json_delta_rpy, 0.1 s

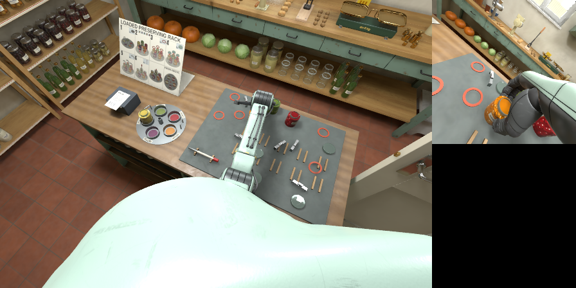R 646 -388 69, 0 0 -100, 80 -60 0, 51, tips 20 21 149, 31 91 150, 8 91 150, -14 50 71. Head -17 60. Camera 94 -20 869, 48 -14 -87, -29 -96 0

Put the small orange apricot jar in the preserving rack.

{"arm": {"position": {"x": 1.5, "y": 11.3, "z": 4.4}, "rotation": {"roll": 0.0, "pitch": 0.0, "yaw": 1.3}, "grip": 0.31}}
